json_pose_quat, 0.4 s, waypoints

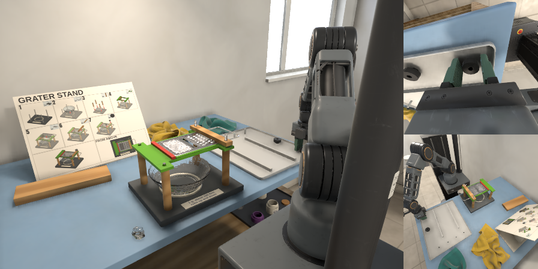R 359 -390 871, 0 0 -100, -100 3 0, 39. Base. Camera -163 477 1305, 76 -54 -36, -59 -81 -2
{"arm": {"position": [0.359, -0.390, 0.871], "rotation": [0.000, -0.697, 0.717, -0.001], "gripper": 0.039}, "base": [0.000, 0.000, 0.000]}

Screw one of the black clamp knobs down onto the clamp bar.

{"arm": {"position": [0.360, -0.390, 0.871], "rotation": [0.000, -0.697, 0.717, 0.000], "gripper": 0.000}}
